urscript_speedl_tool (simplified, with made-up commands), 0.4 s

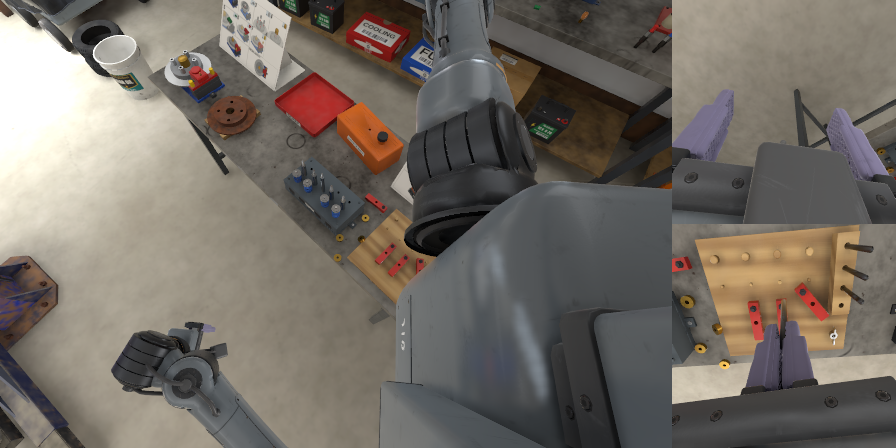R 278 783 298, 0 100 0, 78 0 -63, 7. L -301 718 -23, 0 100 0, 9 0 100, 94. Base. Head -85 68. Camera 1020, 0 93 38, 100 0 0

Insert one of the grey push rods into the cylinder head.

right: speedl(in_tool([0.017, -0.270, 0.001, 0.01, 0.00, 0.07]), a=5)
right: rq_move(254)
left: speedl(in_tool([0.000, 0.000, 0.000, 0.00, 0.00, 0.00]), a=5)
left: rq_move(0)
set_base([0.000, 0.000, 0.000])
set_head([0.00, 0.00])
